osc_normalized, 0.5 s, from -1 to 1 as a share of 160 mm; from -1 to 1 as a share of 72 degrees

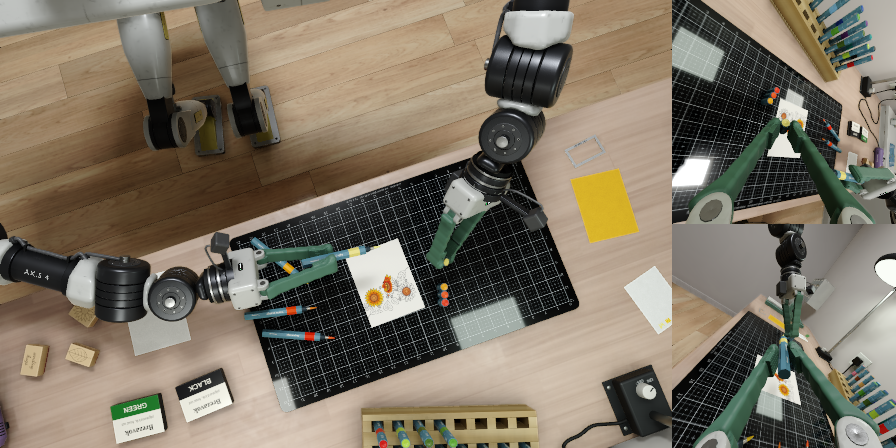R 624 260 128, -5 100 -8, 70 9 71, 12. L 650 453 103, 58 -35 -74, 22 -80 55, 12. Camera 678 268 899, -14 2 -99, 17 99 0

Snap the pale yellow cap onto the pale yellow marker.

[0.000, 0.000, 0.000, 0.000, 0.000, 0.000, 1.00, -0.071, -0.083, 0.058, -0.277, 0.292, 0.203, 0.99]
